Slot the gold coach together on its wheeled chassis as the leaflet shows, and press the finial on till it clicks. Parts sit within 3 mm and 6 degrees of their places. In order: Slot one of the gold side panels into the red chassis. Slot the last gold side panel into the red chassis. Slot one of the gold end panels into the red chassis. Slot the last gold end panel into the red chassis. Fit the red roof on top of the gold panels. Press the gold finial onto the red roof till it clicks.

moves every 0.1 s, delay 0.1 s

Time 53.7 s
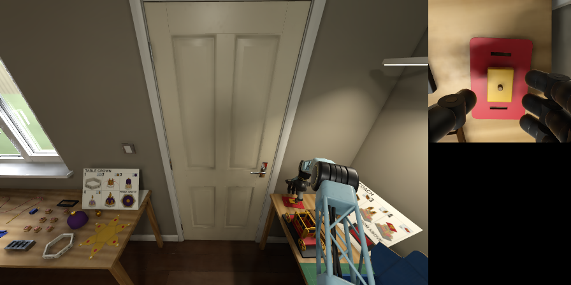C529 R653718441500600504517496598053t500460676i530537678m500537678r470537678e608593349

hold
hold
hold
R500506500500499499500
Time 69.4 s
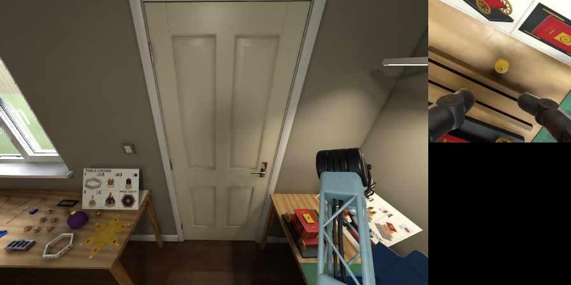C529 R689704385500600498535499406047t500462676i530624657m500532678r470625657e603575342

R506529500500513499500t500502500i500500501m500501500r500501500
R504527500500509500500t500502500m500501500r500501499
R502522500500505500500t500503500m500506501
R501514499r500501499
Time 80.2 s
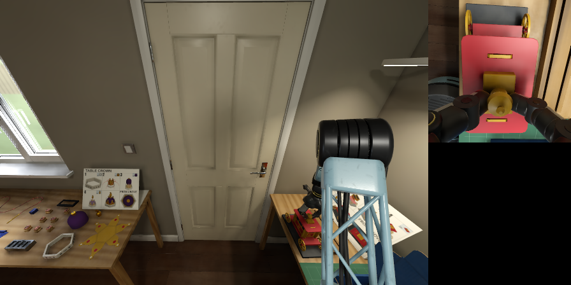C529 R637691382507600502600493503017t500479674i530595676m500519676r470598675e577540321

hold
Rt500526489m500460478r500498501
R500503500500500499500
R500502500
R500501500
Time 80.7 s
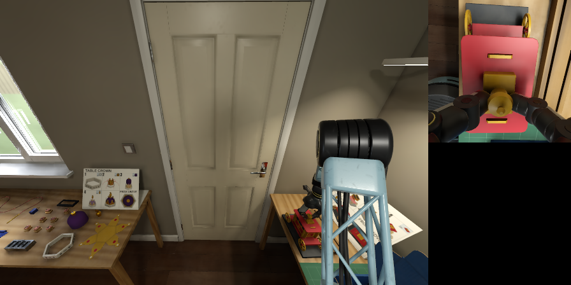C529 R637691382507600502600493503017t500479674i530594676m500519676r470595676e577541321

R500498500
R500495500
hold
hold
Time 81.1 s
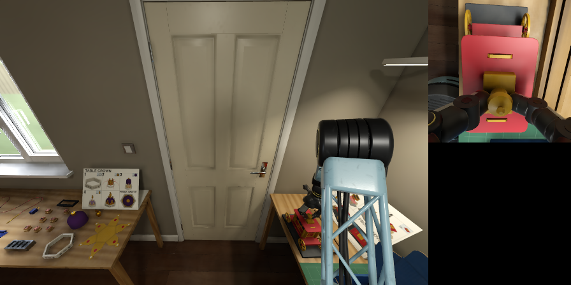C529 R637690382507600502600493503017t500479674i530594676m500518676r470595677e577540321

hold
R501501500
R500503500t500520492m500469485
Rt500507498m500489496
R500501500t500499500m500500501
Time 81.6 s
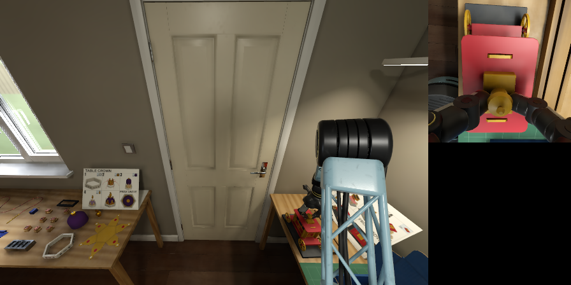C529 R637691382507600502600493503018t500478674i530594676m500519677r470595677e577540321

Rm500500499
Rt500499500m500500499
Rm500500499
Rt500497500i500502499m500502500r500502499
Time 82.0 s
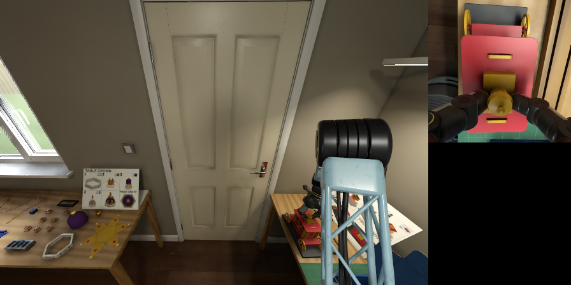C529 R637691382507600502600493503022t500476675i530594676m500521677r470595677e577540321

Rt500492500i500511495m500508500r500511494
Rt500486500i500516491m500513500r500517491
Rt500487501i500517490m500512501r500516490
Rt500493501i500515490r500514490
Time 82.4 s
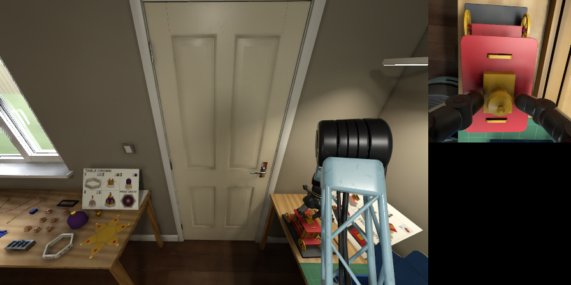C529 R638691382507600502600493503040t500467675i530606670m500531677r470609670e577540321

Ri500511492r500511491
R500498500t500498500i500509493m500502500r500513489
R500489500t500495500i500507495m500505500
R500477501t500492500m500508500r500508493
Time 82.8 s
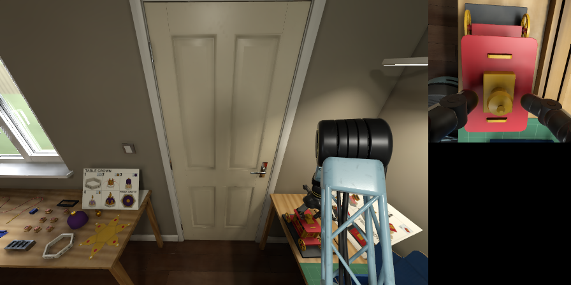C529 R637689382507600502600493503052t500461676i530622659m500537678r470620662e576540320

R500464507t500489500i500502498m500510500r500505496
R499457515t500488500m500511500r500505496
R499456526t500488500i500501499m500512500r500501499
R499461532t500490500i500503497m500510500
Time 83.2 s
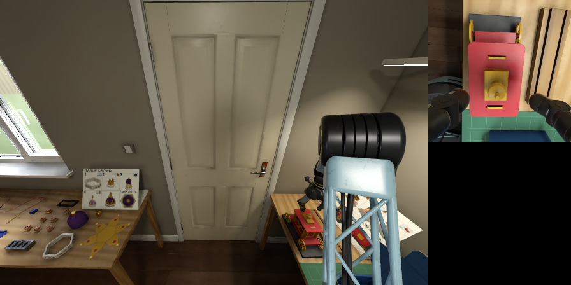C529 R637672388507600502600492503077t500449676i530621661m500549678r470624657e573535315

R499471530i500503497r500501499
R499480522i500504496
R500490511i500503497
R500496504i500503497
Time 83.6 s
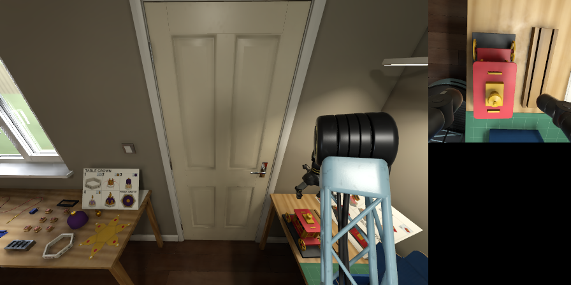C529 R637663397507600502600493503089t500443676i530620661m500555678r470623659e571536317

hold
R500500500i500503497
Ri500503497
Ri500506494
hold
Ri500507494
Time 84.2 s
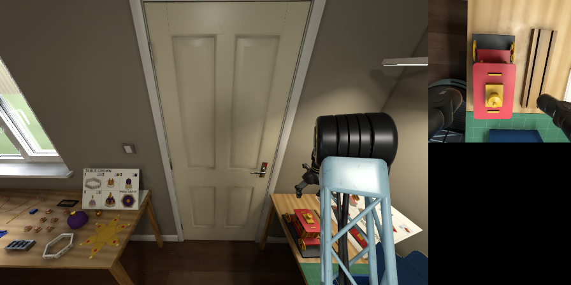C529 R637663397507600502600493503089t500443676i530618662m500555678r470623659e571536317

hold
Ri500504497
Ri500503497
hold
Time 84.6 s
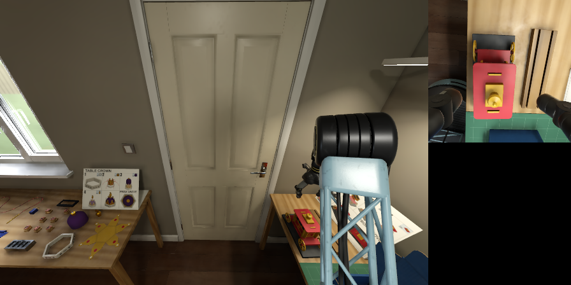C529 R637663397507600502600493503089t500443676i530623658m500555678r470623659e571536317

hold
hold
hold
hold
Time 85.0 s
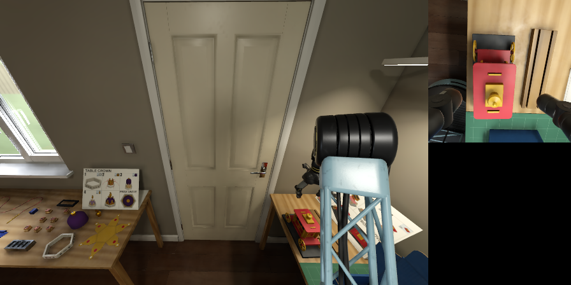C529 R637663397507600502600493503089t500443676i530625657m500555678r470623659e571536317

done
